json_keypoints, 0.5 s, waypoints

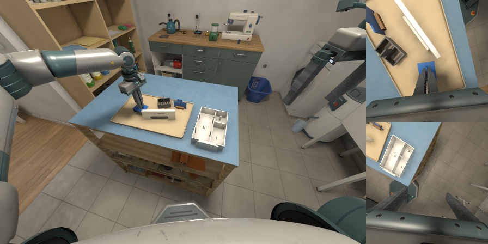R 383 -409 296, 0 0 -100, 0 -100 0, 128. L 670 185 57, 0 0 -100, -83 55 0, 5. Camera 132 -8 526, 64 -6 -76, -9 -100 0
{"right": {"points": [383.2, -409.2, 415.7, 383.0, -335.0, 295.8, 382.9, -483.0, 295.6]}, "left": {"points": [670.4, 184.5, 176.9, 659.8, 191.9, 57.0, 680.4, 178.2, 56.9]}}

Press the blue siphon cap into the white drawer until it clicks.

{"right": {"points": [382.9, -409.1, 415.7, 382.8, -335.0, 295.8, 382.8, -483.0, 295.7]}, "left": {"points": [668.8, 178.2, 252.9, 660.1, 184.1, 133.0, 677.0, 173.5, 132.9]}}
